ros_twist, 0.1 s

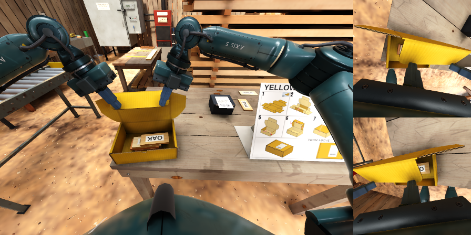R 460 12 221, -1 39 -92, 3 -92 -39, 0. L 455 166 221, 1 -37 -93, 1 -93 37, 0. Base. Camera 113 -7 450, 75 -6 -66, -9 -100 0

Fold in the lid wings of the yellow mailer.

right_twist: {linear: {x: -0.145, y: -0.085, z: 0.008}, angular: {x: 0.00, y: 0.00, z: 0.00}}
right_gripper: {position: 0.000}
left_twist: {linear: {x: -0.142, y: 0.082, z: -0.001}, angular: {x: 0.00, y: 0.00, z: 0.00}}
left_gripper: {position: 0.000}
cmd_vel: {linear: {x: 0.000, y: 0.000}, angular: {z: 0.00}}
